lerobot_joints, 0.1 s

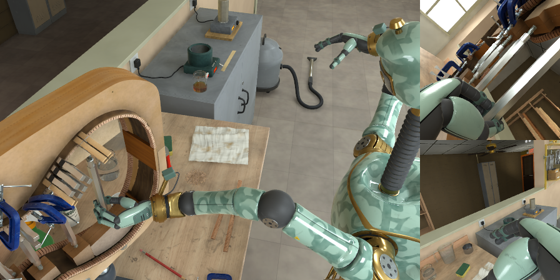R joints 36 108 -130 108 100 109 -81, 252 -325 1424, 73 38 -56, 49 -87 5, 81, tips 13 -10 103, 18 89 104, 3 90 105. L joints 124 0 11 66 49 51 47, 654 223 1273, 99 -11 6, -11 -99 6, 0, tips 13 -33 103, 19 -43 104, 5 -43 104. Torso joints 800. Camera 247 673 1921, 24 -73 -64, -95 -32 0
{"right_j1.pos": 35.8, "right_j2.pos": 108.0, "right_j3.pos": -130.3, "right_j4.pos": 107.6, "right_j5.pos": 99.8, "right_j6.pos": 109.0, "right_j7.pos": -80.6, "right_grip.pos": 100, "right_thumb_x.pos": 12.6, "right_thumb_y.pos": -10.3, "right_thumb_z.pos": 103.3, "right_index_x.pos": 17.8, "right_index_y.pos": 89.0, "right_index_z.pos": 104.3, "right_middle_x.pos": 3.4, "right_middle_y.pos": 89.6, "right_middle_z.pos": 105.3, "left_j1.pos": 124.4, "left_j2.pos": -0.1, "left_j3.pos": 10.5, "left_j4.pos": 66.1, "left_j5.pos": 49.4, "left_j6.pos": 50.7, "left_j7.pos": 47.3, "left_grip.pos": 0, "left_thumb_x.pos": 13.4, "left_thumb_y.pos": -33.5, "left_thumb_z.pos": 103.3, "left_index_x.pos": 18.7, "left_index_y.pos": -43.5, "left_index_z.pos": 104.0, "left_middle_x.pos": 4.6, "left_middle_y.pos": -43.3, "left_middle_z.pos": 103.6, "t1.pos": 800.0}

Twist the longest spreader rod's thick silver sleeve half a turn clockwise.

{"right_j1.pos": 36.2, "right_j2.pos": 108.1, "right_j3.pos": -130.1, "right_j4.pos": 107.6, "right_j5.pos": 100.1, "right_j6.pos": 109.4, "right_j7.pos": -80.5, "right_grip.pos": 100, "right_thumb_x.pos": 12.6, "right_thumb_y.pos": -10.3, "right_thumb_z.pos": 103.3, "right_index_x.pos": 17.8, "right_index_y.pos": 89.0, "right_index_z.pos": 104.3, "right_middle_x.pos": 3.4, "right_middle_y.pos": 89.6, "right_middle_z.pos": 105.3, "left_j1.pos": 126.9, "left_j2.pos": 2.5, "left_j3.pos": 9.7, "left_j4.pos": 71.6, "left_j5.pos": 40.8, "left_j6.pos": 48.7, "left_j7.pos": 54.0, "left_grip.pos": 0, "left_thumb_x.pos": 17.0, "left_thumb_y.pos": -63.2, "left_thumb_z.pos": 86.6, "left_index_x.pos": 16.2, "left_index_y.pos": -24.8, "left_index_z.pos": 94.3, "left_middle_x.pos": 4.5, "left_middle_y.pos": -35.6, "left_middle_z.pos": 99.2, "t1.pos": 800.1}
